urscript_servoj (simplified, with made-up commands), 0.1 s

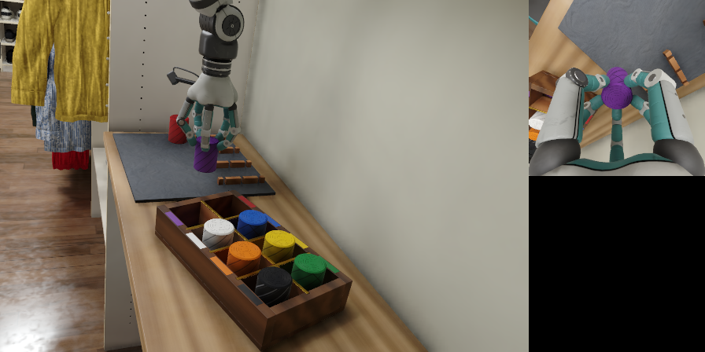R joints -18 40 104 0 36 19, 563 167 130, 0 0 -100, 100 -1 0, 45, tips 0 -31 146, 30 -10 145, 18 24 145, -18 24 145, -28 -9 145. Torso joints 824. Base. Camera 358 -755 503, 32 85 -42, 95 -28 16
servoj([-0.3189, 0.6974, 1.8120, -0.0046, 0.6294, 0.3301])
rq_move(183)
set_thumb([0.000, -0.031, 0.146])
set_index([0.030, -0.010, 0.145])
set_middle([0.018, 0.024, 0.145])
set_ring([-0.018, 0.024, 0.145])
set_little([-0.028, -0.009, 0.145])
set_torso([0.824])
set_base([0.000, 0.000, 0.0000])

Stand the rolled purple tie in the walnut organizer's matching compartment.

servoj([-0.2325, 0.6233, 1.9037, -0.0058, 0.6146, 0.2456])
rq_move(207)
set_thumb([0.000, -0.025, 0.144])
set_index([0.021, -0.007, 0.142])
set_middle([0.012, 0.016, 0.142])
set_ring([-0.012, 0.017, 0.142])
set_little([-0.020, -0.007, 0.142])
set_base([0.000, 0.000, 0.0001])
